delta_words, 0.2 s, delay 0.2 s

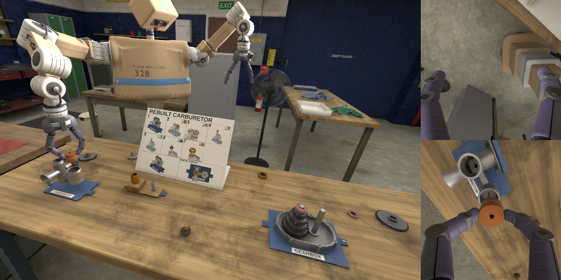R -487 373 595, 0 100 1, 65 -1 76, 29, tips 0 -22 146, 0 23 146. L 155 151 1005, 0 100 0, -93 0 -36, 126, tips 0 75 146, 0 -74 147. Base. Camera 544, 2 44 90, 100 -5 0

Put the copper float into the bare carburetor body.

R left 2 down 18 near 4 ccw 1 close 15t500514495i500480493 L right 0 B500500500
